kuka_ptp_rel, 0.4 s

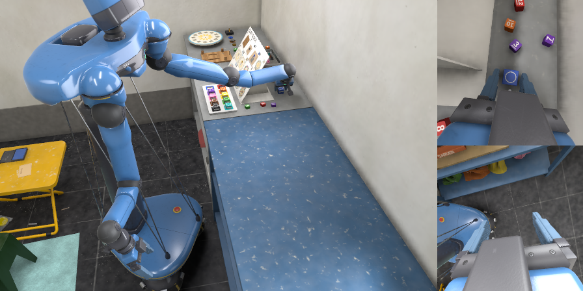R joints 73 -7 120 28 -112 -84, 259 -463 716, 40 16 -90, 38 -93 0, 94. L joints 35 57 33 -36 -82 78, 559 709 814, -22 57 -80, 93 36 0, 46. Torso joints 528. Base. Camera 761 -1110 1884, -24 74 -63, 96 28 -4

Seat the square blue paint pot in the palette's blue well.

R: PTP_REL {A1 -0.06, A2 -0.01, A3 0.04, A4 -0.02, A5 0.01, A6 0.05}
L: PTP_REL {A1 -0.04, A2 1.29, A3 -3.81, A4 -0.33, A5 1.84, A6 1.61}
L: GRIP(5.9)
